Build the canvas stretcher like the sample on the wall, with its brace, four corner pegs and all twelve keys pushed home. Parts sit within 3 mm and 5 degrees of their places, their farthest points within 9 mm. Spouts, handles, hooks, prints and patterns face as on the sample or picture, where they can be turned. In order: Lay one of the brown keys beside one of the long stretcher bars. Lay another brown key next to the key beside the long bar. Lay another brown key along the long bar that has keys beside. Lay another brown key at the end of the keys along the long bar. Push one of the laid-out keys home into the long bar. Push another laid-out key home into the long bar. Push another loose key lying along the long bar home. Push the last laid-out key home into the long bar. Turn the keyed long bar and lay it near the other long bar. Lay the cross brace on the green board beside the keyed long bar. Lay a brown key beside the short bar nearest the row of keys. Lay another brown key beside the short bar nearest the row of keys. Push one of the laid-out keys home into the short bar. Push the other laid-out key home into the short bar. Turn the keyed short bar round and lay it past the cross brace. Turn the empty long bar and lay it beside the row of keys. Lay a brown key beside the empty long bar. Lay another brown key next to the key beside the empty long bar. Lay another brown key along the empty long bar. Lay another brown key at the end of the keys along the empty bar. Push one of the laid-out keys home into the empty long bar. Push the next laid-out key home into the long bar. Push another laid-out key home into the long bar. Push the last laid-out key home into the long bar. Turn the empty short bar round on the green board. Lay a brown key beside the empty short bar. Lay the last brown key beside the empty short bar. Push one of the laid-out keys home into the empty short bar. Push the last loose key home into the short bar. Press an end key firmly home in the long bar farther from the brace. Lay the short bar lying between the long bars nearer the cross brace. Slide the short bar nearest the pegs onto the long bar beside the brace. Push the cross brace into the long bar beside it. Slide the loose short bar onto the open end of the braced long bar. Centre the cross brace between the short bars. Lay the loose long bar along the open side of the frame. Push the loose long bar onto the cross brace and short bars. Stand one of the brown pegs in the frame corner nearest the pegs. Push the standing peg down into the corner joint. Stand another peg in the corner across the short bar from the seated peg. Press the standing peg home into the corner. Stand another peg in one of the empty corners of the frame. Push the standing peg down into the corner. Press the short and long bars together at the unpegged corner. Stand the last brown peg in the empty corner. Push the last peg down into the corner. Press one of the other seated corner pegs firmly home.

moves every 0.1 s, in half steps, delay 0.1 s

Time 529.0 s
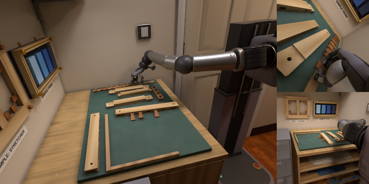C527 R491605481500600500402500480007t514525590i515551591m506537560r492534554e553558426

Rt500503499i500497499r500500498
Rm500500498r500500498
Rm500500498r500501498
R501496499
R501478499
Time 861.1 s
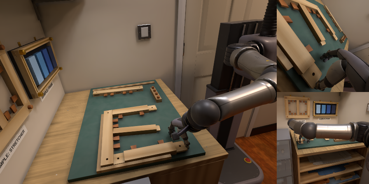C527 R528604351499600497472502596058t497502602i521572605m506574604r492534556e603554359

Rt533511500m498498502
Rt533511500
Rm498497502
Rt528508499
Rt527507498i498503500
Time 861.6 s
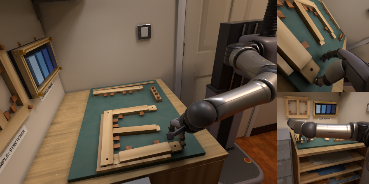C527 R527604351499600498477502597050t508509604i520571606m506573605r492534556e601554359

Rt526505498
hold
Rt525502498i498504500
Ri498505500
Rt524501498m498497503
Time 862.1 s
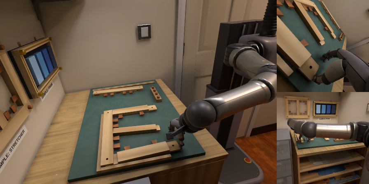C527 R527604351500600498478502597048t512511604i520571606m505573605r492534556e601554359

Rt523500498i498506499
R490534495492506497500t522499498
Rt521500498
R490534492492514497500i500501500
R486534491492522497500t520501499i500499500m498498503
